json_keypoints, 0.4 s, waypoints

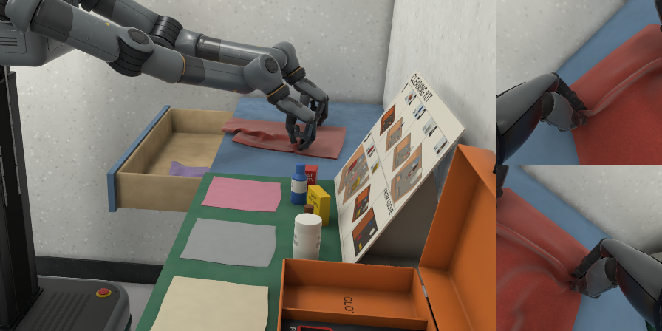R 740 36 820, 2 0 -100, 99 -16 2, 1, tips 16 33 125, 24 51 125, 6 51 125, -13 40 62. L 776 231 820, 1 -1 -100, -99 16 -1, 0, tips 16 -35 125, 24 -51 125, 6 -51 125, -13 -40 61. Base. Camera 712 -1488 1336, -7 93 -36, 100 8 3
{"right": {"points": [738.2, 35.9, 939.5, 729.6, 37.6, 819.4, 750.6, 34.2, 819.7], "thumb": [16.5, 32.9, 124.5], "index": [23.8, 50.7, 125.0], "middle": [5.6, 50.6, 124.5], "ring": [-13.2, 40.0, 62.4]}, "left": {"points": [774.1, 231.5, 939.7, 765.9, 232.3, 819.6, 785.6, 229.0, 819.9], "thumb": [16.2, -35.0, 124.5], "index": [23.8, -50.6, 125.0], "middle": [5.6, -51.4, 124.6], "ring": [-13.3, -40.5, 60.7]}, "base": [0.0, 0.0, 0.000]}

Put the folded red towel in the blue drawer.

{"right": {"points": [738.6, 36.0, 952.4, 730.1, 37.6, 832.3, 749.8, 34.3, 832.5], "thumb": [21.5, 71.1, 106.6], "index": [21.8, 30.8, 115.0], "middle": [5.6, 34.6, 114.6], "ring": [-13.2, 40.0, 58.4]}, "left": {"points": [774.6, 232.3, 953.5, 766.0, 233.1, 833.4, 785.8, 229.8, 833.7], "thumb": [22.1, -73.4, 105.8], "index": [21.8, -31.1, 116.1], "middle": [5.6, -35.4, 114.9], "ring": [-13.2, -41.5, 57.7]}, "base": [-0.2, 0.0, 0.000]}
